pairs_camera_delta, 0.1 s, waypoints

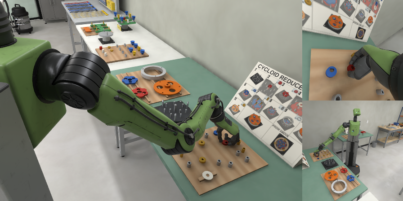R 332 180 1006, -2 83 56, 96 18 -23, 21, tips 15 28 124, 23 65 125, 6 65 125, -10 40 63. Base. Camera 1570, 2 -83 -56

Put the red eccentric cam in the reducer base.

position x=+1 y=+0 z=+0 rotation rx=-0.2 ry=+0.2 rz=-0.1 grip=-14 thumb thumb_x=+1 thumb_y=+11 thumb_z=-3 index index_x=-1 index_y=-5 index_z=-1 middle middle_x=+0 middle_y=-6 middle_z=-2 ring ring_x=+0 ring_y=+0 ring_z=-2 | base forward=+0 left=+0 turn_left=+0.0
